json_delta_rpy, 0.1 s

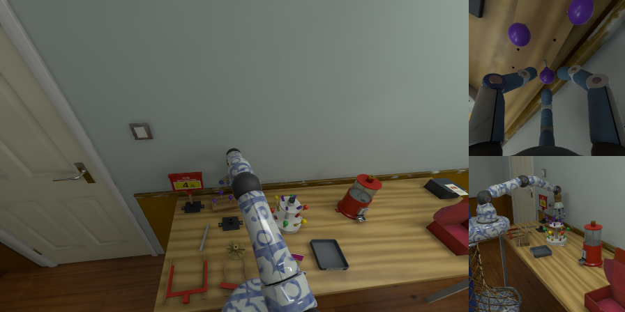R 711 53 102, 7 -5 -100, 100 2 7, 35, tips 0 -25 147, 22 13 146, -22 13 146. Base. Camera 28 141 845, 80 -9 -60, -12 -99 0

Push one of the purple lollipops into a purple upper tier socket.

{"arm": {"position": {"x": 0.0, "y": 0.3, "z": -2.6}, "grip": 0.19, "thumb": {"thumb_x": 0.0, "thumb_y": 1.2, "thumb_z": 0.0}, "index": {"index_x": -1.7, "index_y": -0.9, "index_z": 0.0}}}
